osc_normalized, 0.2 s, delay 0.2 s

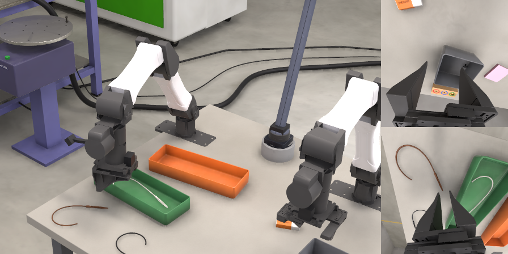R 500 -272 65, 3 0 -100, -95 -32 -3, 22. L 397 294 114, 3 -1 -100, 0 100 -1, 75. Camera 1510 680 1055, -72 -48 -51, -56 83 1

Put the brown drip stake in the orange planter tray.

[0.015, -0.011, -0.003, -0.001, 0.009, 0.045, 0.41, 0.000, 0.000, 0.000, 0.000, 0.000, 0.000, -1.00]
